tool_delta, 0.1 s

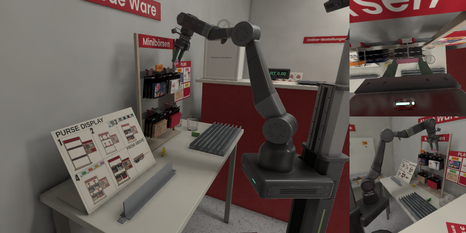R 10 22 1273, -35 92 19, 48 0 88, 55. Base. Camera 524, 0 29 96, 100 -1 0

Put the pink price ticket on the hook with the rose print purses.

R499500504499501501490 B500500500
